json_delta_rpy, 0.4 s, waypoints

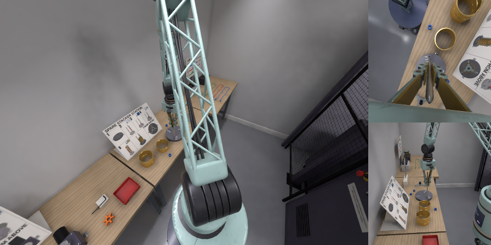R 485 -408 190, 0 0 -100, 96 27 0, 11. Camera 25 141 908, 39 -60 -70, -84 -54 0

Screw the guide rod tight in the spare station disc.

{"arm": {"position": {"x": 0.1, "y": 0.1, "z": 0.0}, "rotation": {"roll": 0.0, "pitch": 0.0, "yaw": -39.0}, "grip": 0.00}}
